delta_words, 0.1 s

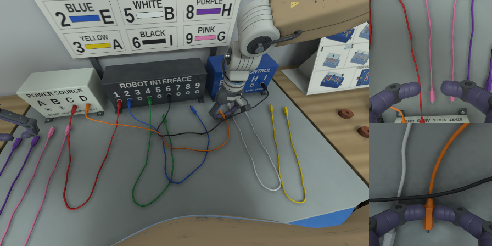R 144 412 335, 0 100 0, -94 1 -34, 7, tips 0 -13 129, 0 10 129. L -389 289 170, 0 100 0, -98 0 -17, 23, tips 0 20 131, 0 -19 131. Base. Camera 414, 0 80 60, 100 0 0

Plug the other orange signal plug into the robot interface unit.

R left 2 up 37 tipleft 1 close 7t500503499i500496498 L right 0t500501500i500500500 B500500500
